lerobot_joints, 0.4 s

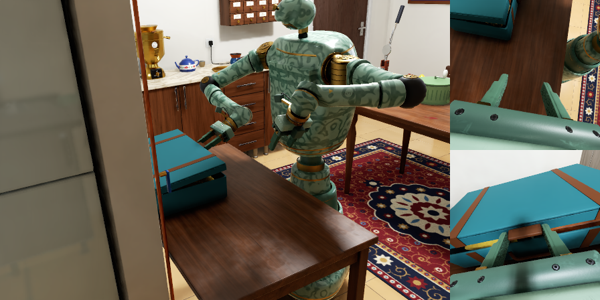R joints 70 34 -109 124 24 -111 141, 475 -113 920, 91 1 -42, 1 -100 0, 60. L joints 93 85 -86 118 137 -83 -38, 390 311 1039, 7 -50 -86, -100 0 -8, 60. Torso joints 341. Base. Camera 1087 1279 1520, -42 -82 -38, -88 47 -5
{"right_j1.pos": 69.9, "right_j2.pos": 33.9, "right_j3.pos": -108.5, "right_j4.pos": 123.8, "right_j5.pos": 23.7, "right_j6.pos": -111.2, "right_j7.pos": 141.2, "right_grip.pos": 54, "left_j1.pos": 92.9, "left_j2.pos": 84.9, "left_j3.pos": -86.5, "left_j4.pos": 118.3, "left_j5.pos": 137.4, "left_j6.pos": -83.5, "left_j7.pos": -38.2, "left_grip.pos": 55, "t1.pos": 341.3, "forward.pos": 0.0, "left.pos": 0.0, "turn_left.pos": 0.0}

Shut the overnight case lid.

{"right_j1.pos": 68.3, "right_j2.pos": 33.5, "right_j3.pos": -109.6, "right_j4.pos": 121.6, "right_j5.pos": 21.0, "right_j6.pos": -109.2, "right_j7.pos": 141.9, "right_grip.pos": 49, "left_j1.pos": 92.9, "left_j2.pos": 84.8, "left_j3.pos": -86.5, "left_j4.pos": 118.2, "left_j5.pos": 137.4, "left_j6.pos": -83.5, "left_j7.pos": -38.2, "left_grip.pos": 55, "t1.pos": 341.3, "forward.pos": 0.0, "left.pos": 0.1, "turn_left.pos": 0.0}
